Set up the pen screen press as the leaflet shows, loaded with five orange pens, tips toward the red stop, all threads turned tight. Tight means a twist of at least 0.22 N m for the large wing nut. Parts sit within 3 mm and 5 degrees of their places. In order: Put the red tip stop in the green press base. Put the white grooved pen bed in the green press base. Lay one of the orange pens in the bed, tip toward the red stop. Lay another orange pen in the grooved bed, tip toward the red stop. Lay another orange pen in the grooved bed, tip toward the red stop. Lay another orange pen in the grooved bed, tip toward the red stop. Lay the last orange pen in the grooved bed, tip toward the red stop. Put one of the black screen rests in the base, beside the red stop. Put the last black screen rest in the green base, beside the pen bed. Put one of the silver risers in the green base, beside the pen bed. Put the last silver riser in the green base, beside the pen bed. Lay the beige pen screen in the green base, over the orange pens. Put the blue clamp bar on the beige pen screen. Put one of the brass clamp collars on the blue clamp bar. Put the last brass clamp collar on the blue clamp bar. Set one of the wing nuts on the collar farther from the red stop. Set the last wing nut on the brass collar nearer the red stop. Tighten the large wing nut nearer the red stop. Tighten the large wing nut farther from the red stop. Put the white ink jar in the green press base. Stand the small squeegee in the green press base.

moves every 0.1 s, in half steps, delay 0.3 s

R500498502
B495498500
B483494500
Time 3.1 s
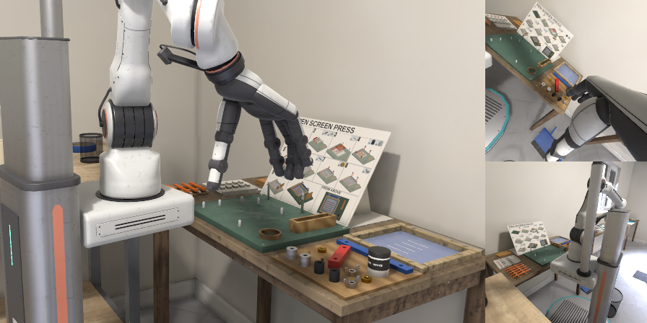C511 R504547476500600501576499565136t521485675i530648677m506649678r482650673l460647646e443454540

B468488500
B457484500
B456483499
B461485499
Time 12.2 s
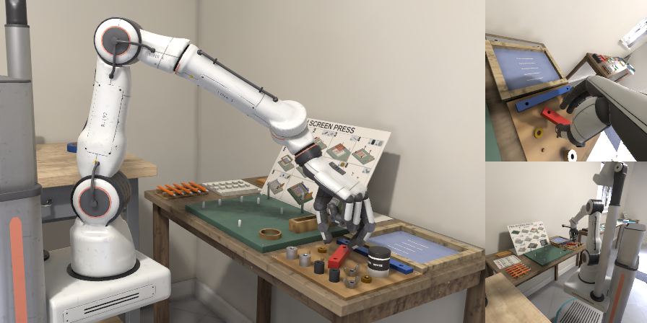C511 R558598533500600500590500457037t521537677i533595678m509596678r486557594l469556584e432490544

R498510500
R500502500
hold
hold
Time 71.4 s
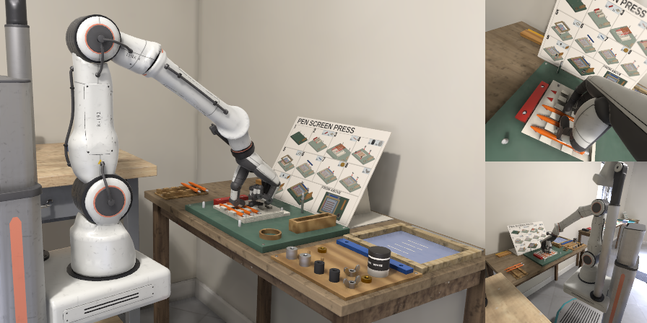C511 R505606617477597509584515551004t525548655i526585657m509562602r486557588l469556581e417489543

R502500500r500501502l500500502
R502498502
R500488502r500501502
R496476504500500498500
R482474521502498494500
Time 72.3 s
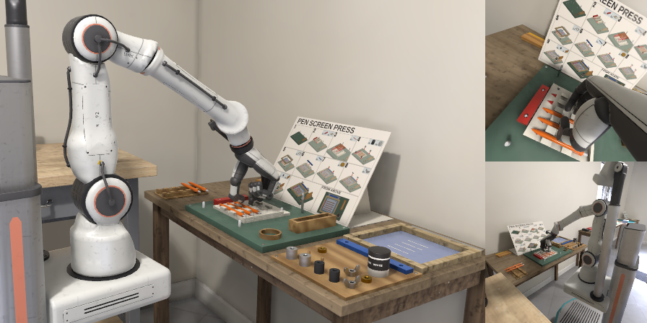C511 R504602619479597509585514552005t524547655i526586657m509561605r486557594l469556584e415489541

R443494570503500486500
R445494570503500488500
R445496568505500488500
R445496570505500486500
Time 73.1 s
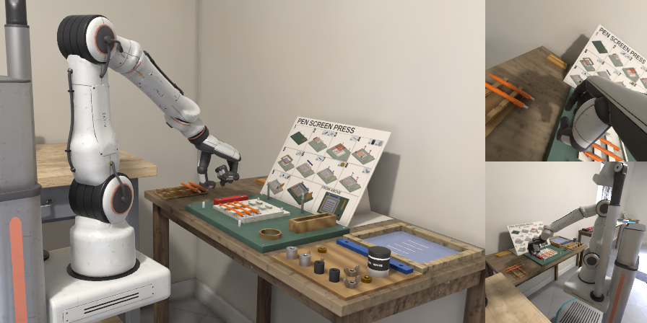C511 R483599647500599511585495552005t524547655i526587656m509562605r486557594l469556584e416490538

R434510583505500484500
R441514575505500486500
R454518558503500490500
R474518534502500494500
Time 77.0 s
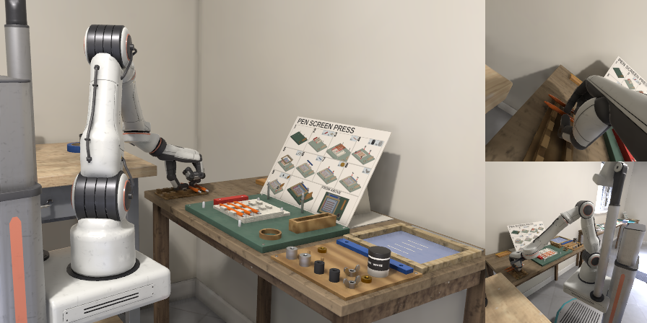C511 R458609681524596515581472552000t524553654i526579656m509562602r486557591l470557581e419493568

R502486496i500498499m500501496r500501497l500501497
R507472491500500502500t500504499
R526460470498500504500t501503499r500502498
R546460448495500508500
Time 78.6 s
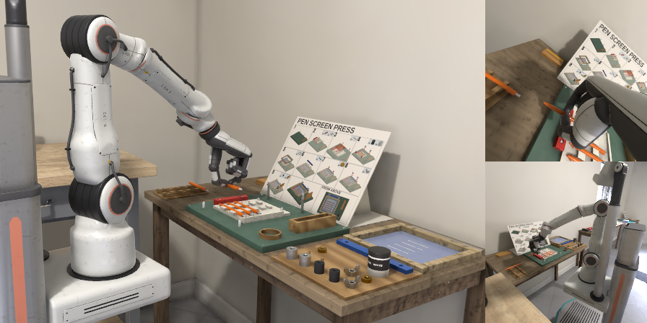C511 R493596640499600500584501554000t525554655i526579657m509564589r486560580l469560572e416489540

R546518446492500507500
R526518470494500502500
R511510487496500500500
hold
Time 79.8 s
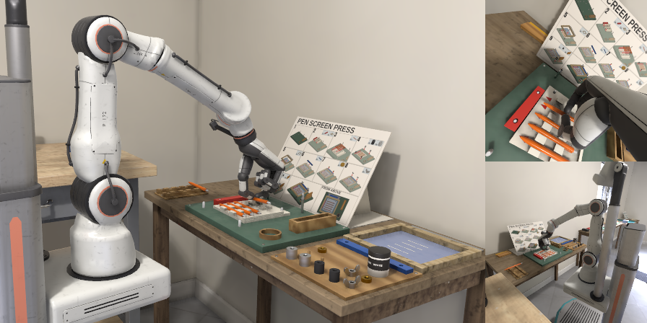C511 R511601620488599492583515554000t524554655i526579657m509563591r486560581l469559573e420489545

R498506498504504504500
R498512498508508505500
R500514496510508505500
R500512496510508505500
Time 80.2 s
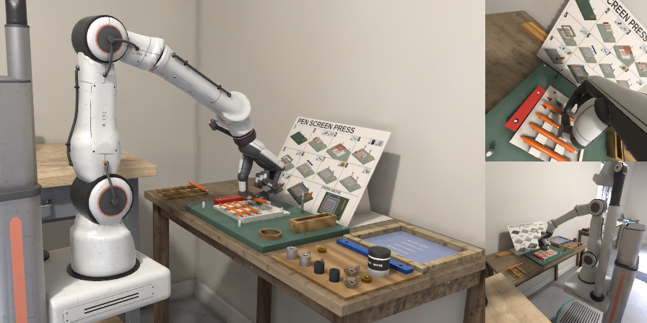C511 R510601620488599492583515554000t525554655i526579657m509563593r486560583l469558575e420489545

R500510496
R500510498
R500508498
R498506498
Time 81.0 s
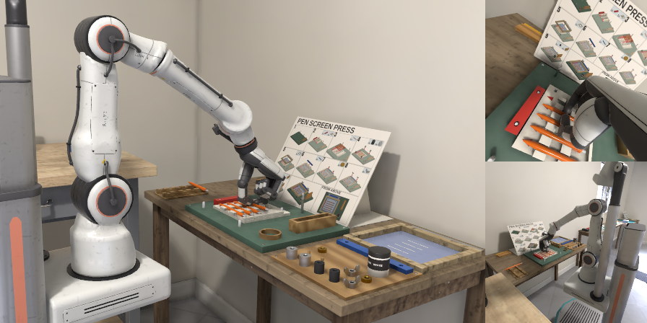C511 R510605620483599500586515550000t525554655i526579657m509563593r486560583l469558575e421489545

Rt500502499m500500501
R500498498t500501500i500499500
Rt500499500i500501500m500500499
Rt500498500i500502500m500500499
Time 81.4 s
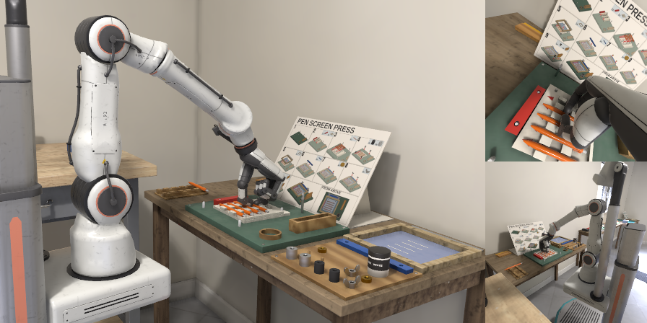C511 R510606620483599500586515549000t525554655i526579657m509563593r486560583l469558575e421489546

Rt500497500i500503500
Rt500495500i499506500m500500503r500499503l500499502
Rm500499507l500500504
Rm500499510l500499505
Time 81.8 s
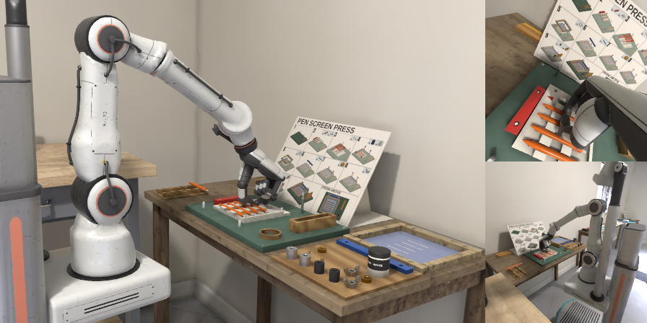C511 R510606620483599500586515549000t525553655i526580657m509563592r486560583l469558575e421489545

Rt500498500m500498506r500500503l500500504
Ri500500499m500499505
Rm499500503r500500503l500500502
Rr500500503l501500502
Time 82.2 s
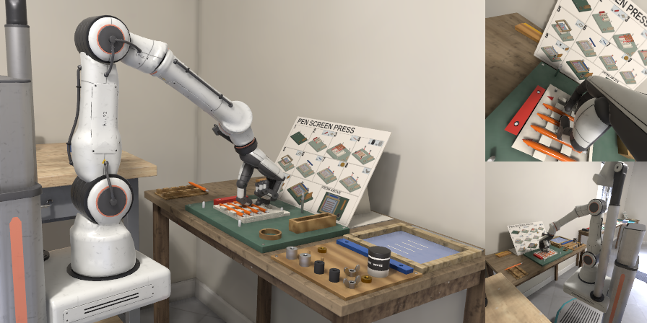C511 R510606620483599500586515549003t525549655i525585657m509562597r486559585l469557578e421489545

R500500500m500501502
R502500500m500501502r499500503l501499502
R502498500
R500488500r500499502
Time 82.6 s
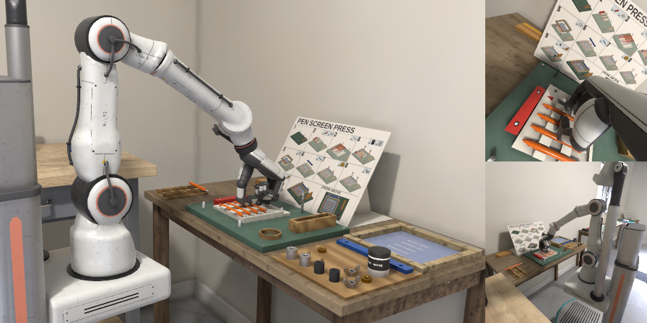C511 R510606620483599500586515549004t525548655i525586657m509561604r486559589l469557582e421489546

R496478504r500499502l501499501
R482474523
R465476547500498496500r500499501
R449482568500498494500
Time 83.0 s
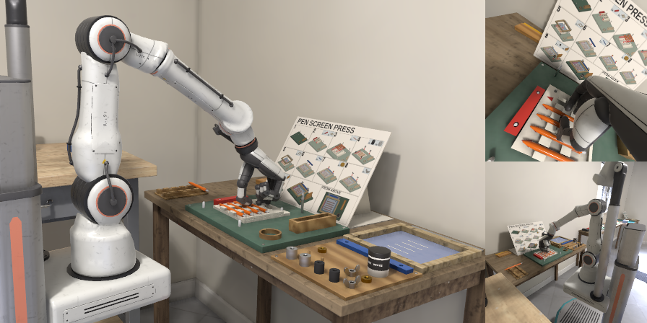C511 R510605620483599500586515549005t525547655i525586657m509562605r486558592l470556584e421489545

R440486581502498494500i500501500
R436490583502498494500
R434492585502498494500
R434494587502498496500i500499500
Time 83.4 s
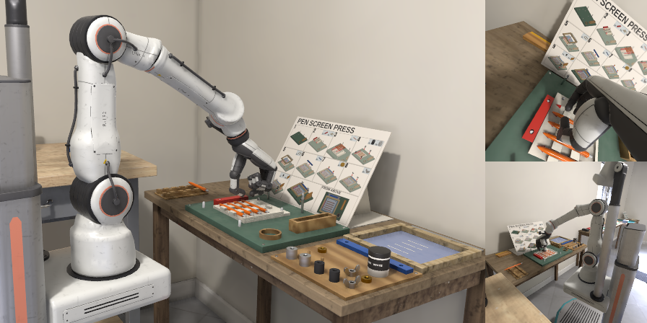C511 R504600630486599500586513550005t524547655i525586657m509562605r486557594l470555585e419489544

R436496585502498496500i500499500
R436500583502496496500
R436500585502496496500
R436502587504498494500
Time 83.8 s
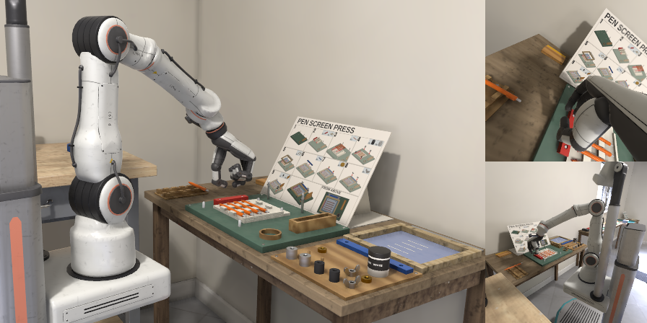C511 R490598648491600499586508551006t524547655i525587657m509562605r486557594l470555585e421489547

R436504583504498494500
R438508581502498496500
R444512576502498496500
R460518553
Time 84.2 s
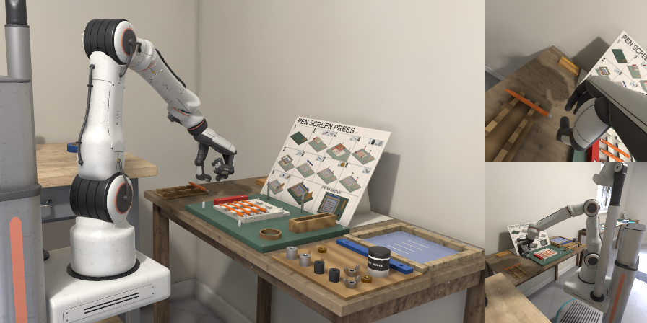C511 R476599667496600499585504552006t524547655i525587657m509562605r486557594l470555585e424490557

R476518530502498500500
R491508509
R498500500
R502498498502500500500
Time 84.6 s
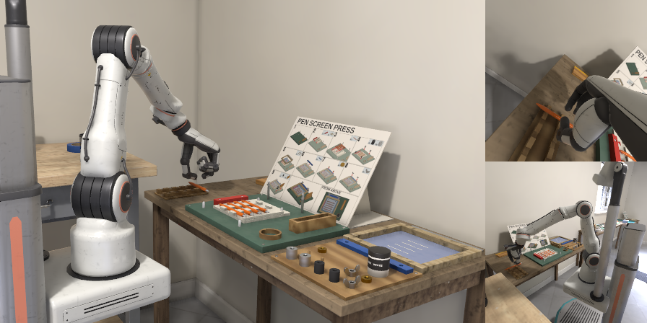C511 R465602683500600499585501553006t524547655i525587657m509562605r486557594l470555585e424493570

hold
hold
hold
hold
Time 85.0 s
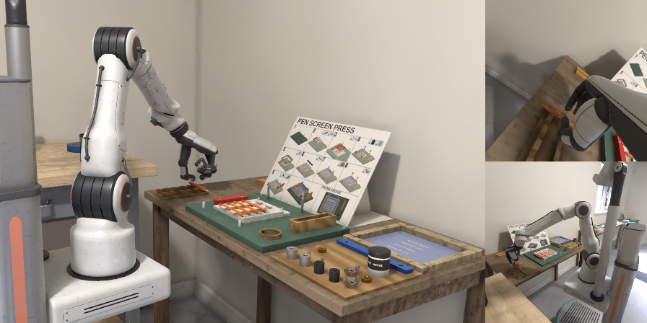C511 R464603685500600500584500554006t524547655i525587657m509562605r486557594l470555585e424494571

R502498496
hold
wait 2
R500506496
R500514496
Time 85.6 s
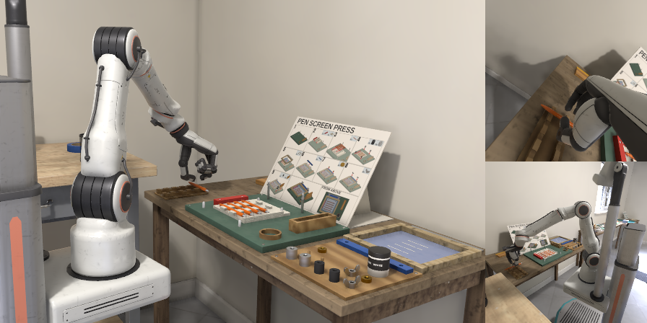C511 R464603685500600500584500554006t524547655i525587657m509562605r486557594l470555585e424494571

R500522496
R500522498
R500516498
R500508498
R500502498
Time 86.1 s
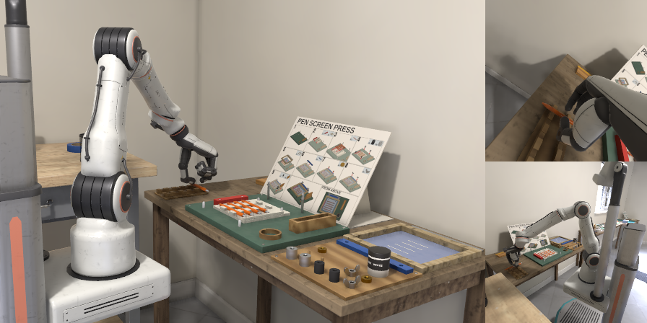C511 R464605685500600500584500554006t524547655i525587657m509562605r486557594l470555585e424494572

hold
hold
Rt500505500i501495500
hold
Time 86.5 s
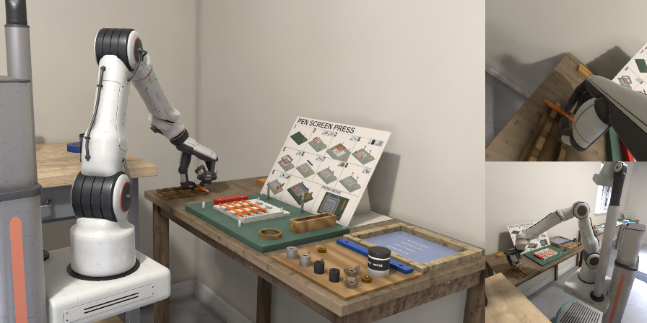C511 R464609685500600500584500554006t524547655i525587657m509562605r486557594l470555585e424494573

Ri500495500
Rt500503500i500495500
Rt500503500i500495500
Rt500503500i501494500
Rt500499499i500499499
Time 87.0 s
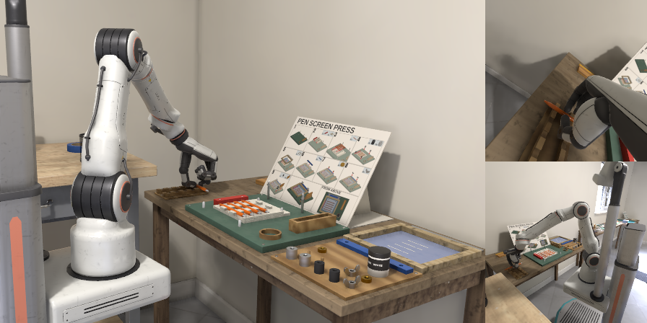C511 R464609685500600500584500554000t525552655i526582657m509562605r486557594l470555585e424494573

Rt500502498i500497498m500500499r500500499l500500499
Ri500497497m500500496r500500496l500501497
Rt501504498i501496498m500499495l501500496
Ri501496498m500500495r500500496l501501496
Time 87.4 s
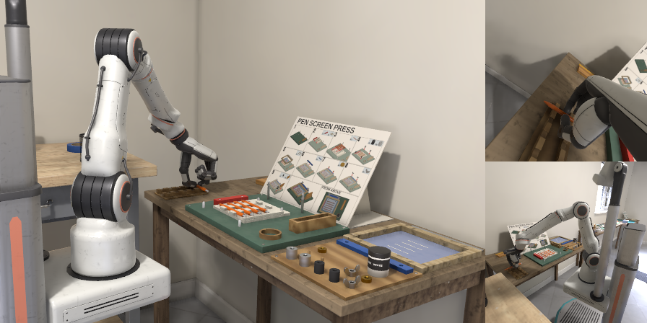C511 R464609685500600500584500554000t524553655i526579657m509562605r486557594l470555585e424494573

Rt501505498i501495498m500500495r500500496l501501496
Rm500500496r500501496
Rt501506498i501494498m500500496r500501496l500501497
Rt501507497i501494497m500500496r500501496l500501497
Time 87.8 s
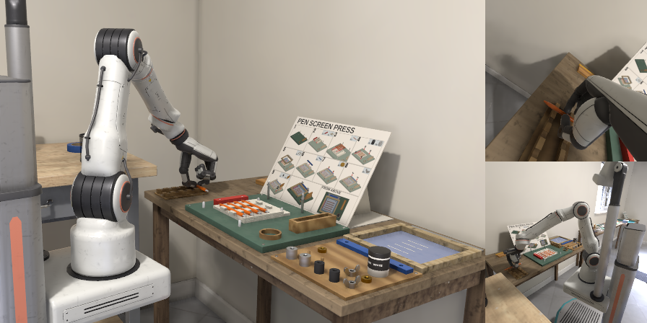C511 R464609685500600500584500554000t525553654i526578656m509561600r486557589l470556580e424494573

R500490496m500500496r500501496l500501497
R502478496t500507497m500500496r500501496l500501497
R515466481
R537460457498500502500i501494497m500501497r499502498l500501498
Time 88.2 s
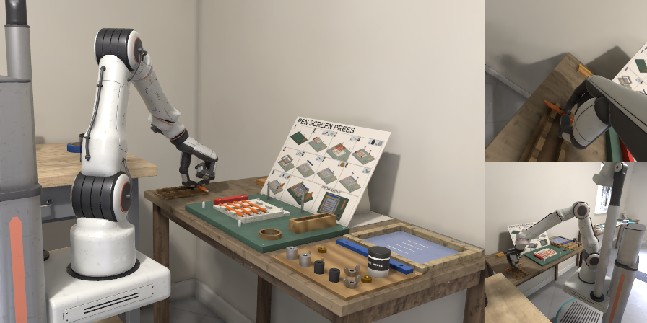C511 R464609685500600500584500554000t525553655i526578657m509562594r486558584l470558576e424494573

R553462436498500504500
R563472425496500506500
R570478419m500502499r500502499
R570484421496500504500
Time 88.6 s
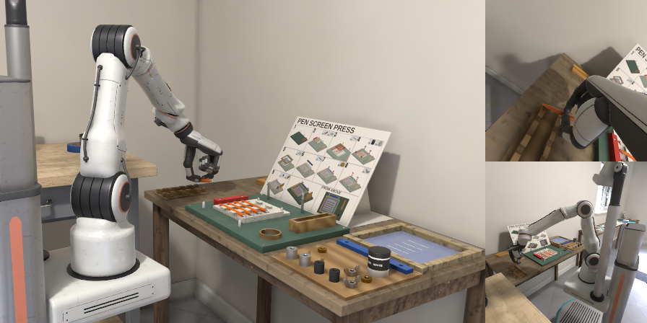C511 R469602679499600499584501554000t525554655i526578657m509562590r486559581l469559573e424493567

R570488419496500504500
R570490419496500504500
R570492419494500504500
R570494417494500504500
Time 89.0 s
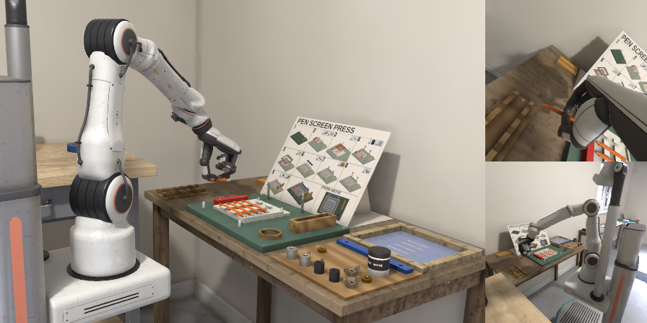C511 R482598664495600498584505554000t525554655i526578657m509564589r486561580l469559573e424490555

R568498419496500502500
R568502419496500502500
R568506421494500502500
R567508425494502502500
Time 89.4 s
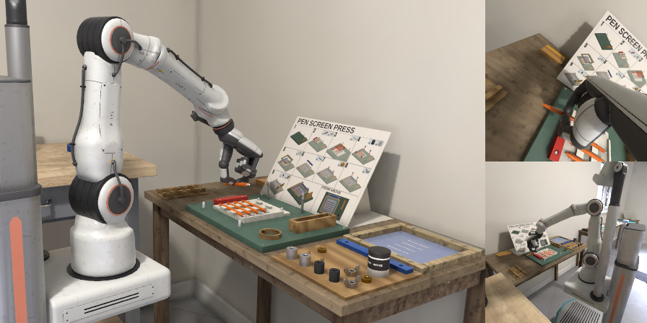C511 R498596644491599495583510554000t525554655i526578657m509564589r486561580l469559573e422489549

R554514438496502502500
R533518459
R516516477
R505506492
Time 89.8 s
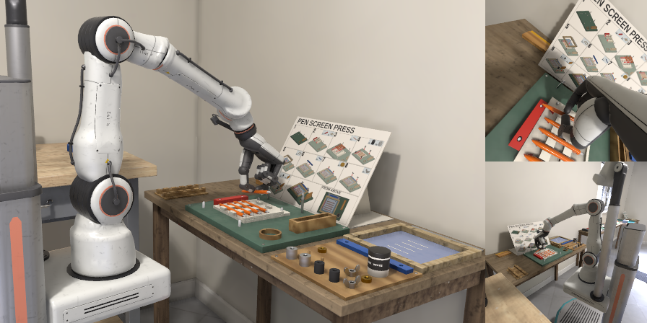C511 R513598627488599493583514553000t525554655i526578657m509564589r486561580l469559573e423489547

R502500498498500500500
hold
hold
R498502498504500502500
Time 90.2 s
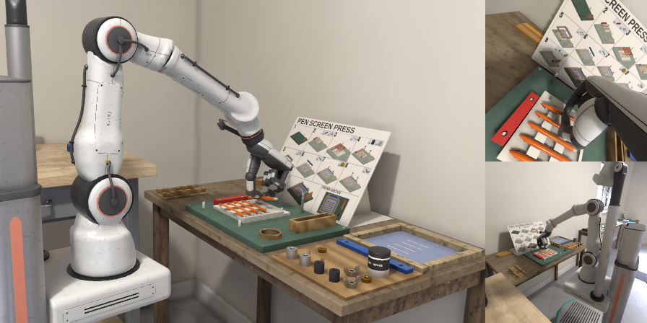C511 R516601623487599493583515553000t525554655i526578657m509564589r486561580l469559573e425490548

R498504498508502503500
R500506498510504505500
R500506500513504509500
R500508498515504509500
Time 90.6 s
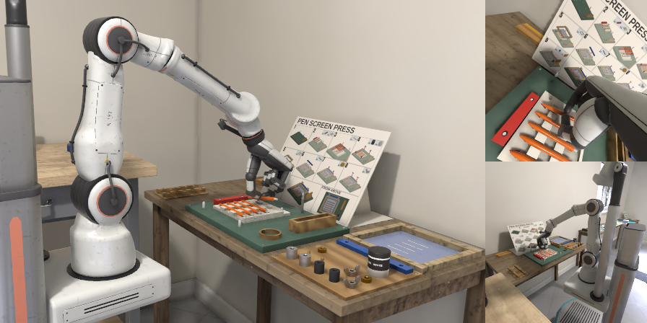C511 R516601623486599494583515553000t525554655i526578657m509564589r486561580l469559573e425490548

R502506498515504509500
R502506496513504507500
R500506498510502505500
R498508498
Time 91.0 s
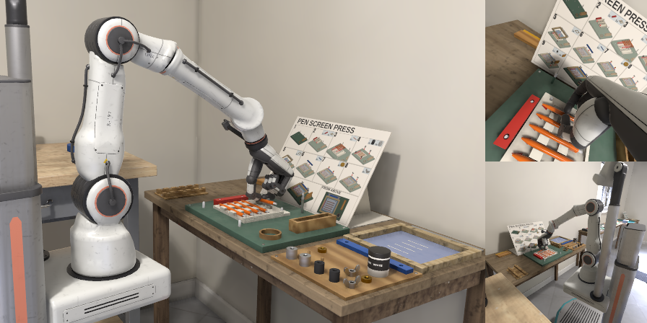C511 R516602623481598503584515553000t525554655i526578657m509564589r486561580l469559573e426490548

R500508500
R500508500
R500504498
R500502498
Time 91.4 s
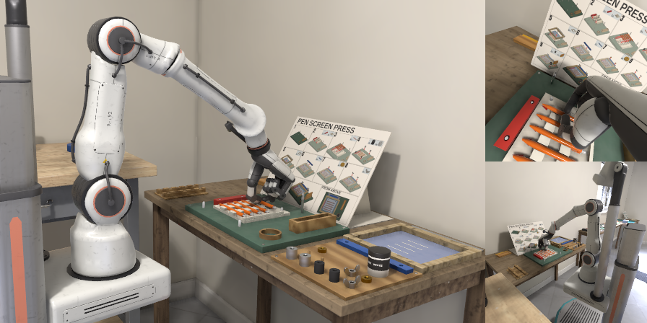C511 R516604624477597510584515552000t525554655i526578657m509564589r486561580l469559573e427490549

hold
hold
hold
hold
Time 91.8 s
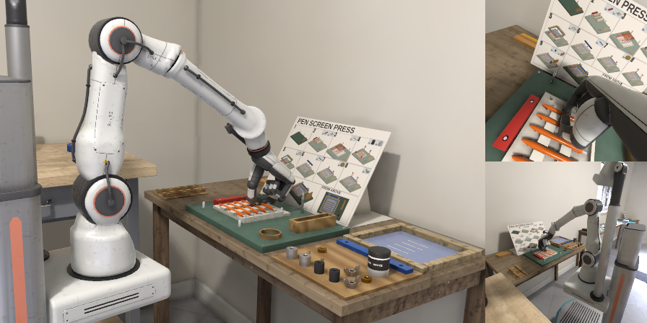C511 R516606624477597510584514552000t525554655i526578657m509564589r486561580l469559573e428490549

hold
R496498500
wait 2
R500500500
hold
Rt501505497i501496498
Rt500502499i500499499
